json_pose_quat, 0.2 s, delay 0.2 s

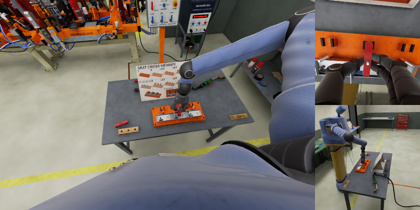R 533 -235 80, -1 -1 -100, 2 -100 1, 14, tips 0 -19 176, 15 18 178, -15 18 179. Base. Head -8 58. Camera 126 -16 844, 52 -7 -85, -14 -99 0
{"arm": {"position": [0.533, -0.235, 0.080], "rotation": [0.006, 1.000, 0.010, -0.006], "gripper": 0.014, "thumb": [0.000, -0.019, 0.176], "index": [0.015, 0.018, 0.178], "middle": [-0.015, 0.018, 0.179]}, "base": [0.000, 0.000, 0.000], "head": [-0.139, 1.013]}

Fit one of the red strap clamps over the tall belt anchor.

{"arm": {"position": [0.534, -0.235, 0.074], "rotation": [0.005, 1.000, 0.010, -0.005], "gripper": 0.000, "thumb": [0.000, -0.001, 0.168], "index": [0.015, 0.003, 0.173], "middle": [-0.015, 0.002, 0.173]}}
